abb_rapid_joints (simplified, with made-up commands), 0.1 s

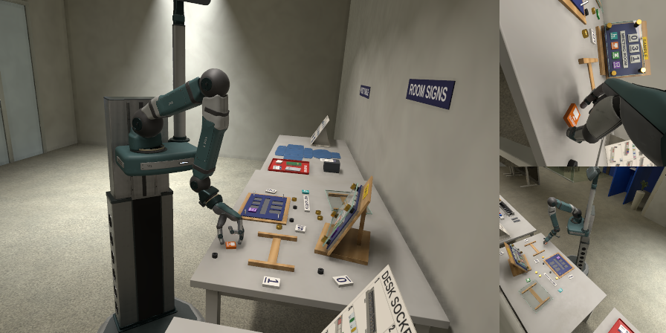R joints -29 56 139 -62 -46, 411 181 23, 47 -23 -85, 44 90 0, 29, tips 15 16 124, 15 77 126, 6 44 74. Torso joints 766. Base. Camera 1313 -355 606, -80 53 -28, 54 84 5
MoveAbsJ [-29.2,55.5,139.2,-61.7,-45.7], v10, fine, tool0;
g_MoveTo 29.2;
Set_thumb [15.5,16.3,124.4];
Set_index [15.2,77.4,125.5];
Set_middle [6.5,43.7,73.7];
Set_torso [766.4];
Set_base [0.0,0.0,0.0];

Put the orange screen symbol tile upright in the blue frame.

MoveAbsJ [-29.3,57.5,138.1,-62.6,-45.8], v80, fine, tool0;
g_MoveTo 29.9;
Set_thumb [15.6,15.7,124.4];
Set_index [15.3,77.8,125.6];
Set_middle [6.5,44.0,73.5];
Set_base [-0.2,0.0,0.0];
